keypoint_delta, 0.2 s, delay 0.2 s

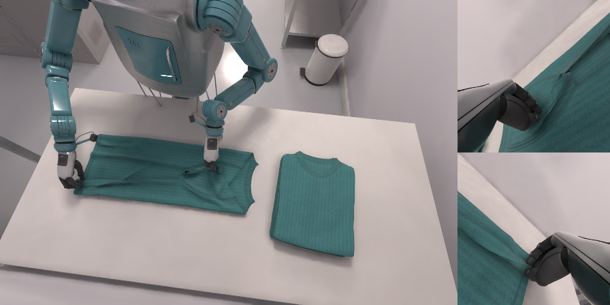R -561 829 235, -3 97 -24, -11 -24 -97, 8, tips 15 36 124, 22 58 125, 4 59 125. L -60 818 306, -1 99 -13, 2 13 99, 0, tips 12 -44 122, 21 -52 124, 4 -61 125. Base. Camera 860, 1 92 40, 100 -1 0

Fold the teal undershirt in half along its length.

R500498493505506547500506504t500489501i498511501m500510500 L499498495500502549502503493t503518503i500484501m500492500 B500500500
